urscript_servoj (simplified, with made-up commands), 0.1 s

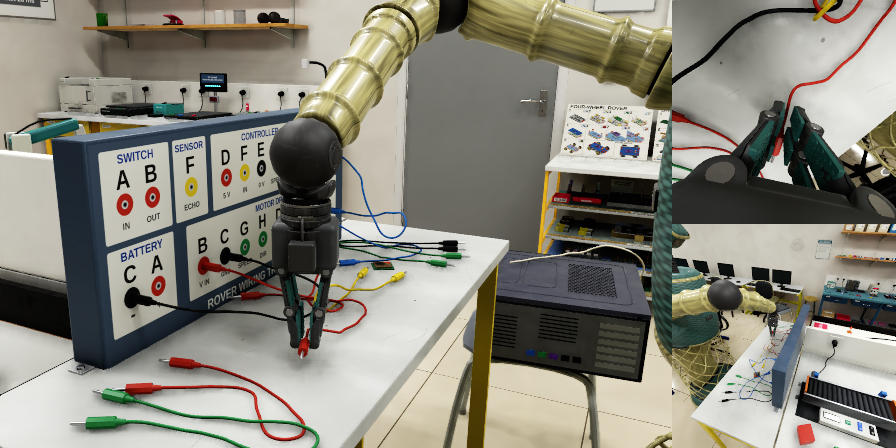R joints 109 2 64 102 -74 -62 -21, 591 221 892, 0 0 -100, -93 -37 0, 11. Torso joints 635. Camera 224 888 1233, 42 -87 -25, -90 -44 1
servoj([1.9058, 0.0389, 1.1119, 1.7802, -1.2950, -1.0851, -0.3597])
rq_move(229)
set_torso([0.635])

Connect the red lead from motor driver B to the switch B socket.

servoj([1.9564, 0.0603, 1.1573, 1.7812, -1.2358, -1.1348, -0.3365])
rq_move(255)
set_torso([0.636])
